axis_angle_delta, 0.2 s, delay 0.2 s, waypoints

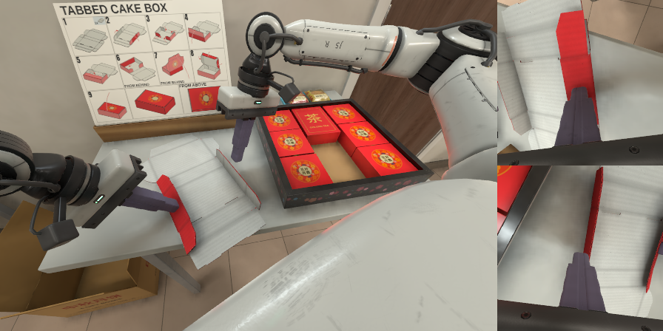R 437 -192 62, -1 27 -96, -4 96 27, 0. L 409 -4 26, 3 -51 -86, -4 86 -51, 0. Base. Head -32 48. Camera 136 -41 397, 57 -35 -74, -53 -85 0

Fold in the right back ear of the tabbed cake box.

right position: 6.4 0.0 -1.9; rotation: -1.00 -0.07 0.01 6.0; gripper: 1.0
left position: 0.0 0.1 -0.4; rotation: 0.92 0.39 -0.04 1.2
base: 0.0 0.0 0.0
head: 0.1 0.0
